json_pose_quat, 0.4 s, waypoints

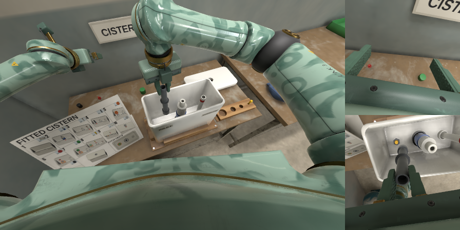R 385 6 370, 1 -1 -100, 35 -94 1, 23. L 588 334 369, 81 13 -57, 16 -99 0, 110. Base. Camera 108 -5 694, 47 -4 -88, -8 -100 0
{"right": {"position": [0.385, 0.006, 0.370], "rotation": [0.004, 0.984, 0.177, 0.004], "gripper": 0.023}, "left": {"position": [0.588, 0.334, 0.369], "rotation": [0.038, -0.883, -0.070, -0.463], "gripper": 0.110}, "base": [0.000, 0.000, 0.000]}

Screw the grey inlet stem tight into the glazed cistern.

{"right": {"position": [0.382, 0.032, 0.274], "rotation": [0.003, 0.960, 0.280, 0.002], "gripper": 0.013}}
